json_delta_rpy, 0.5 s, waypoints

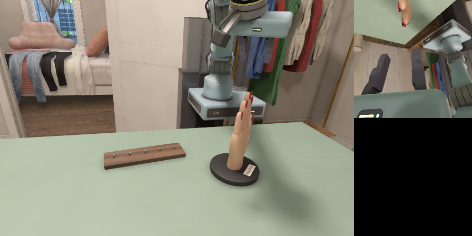R 614 -184 1121, -33 31 -89, -69 -73 0, 40. Camera 1066 -439 1178, -89 21 -40, 21 98 4

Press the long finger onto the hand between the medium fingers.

{"done": true}
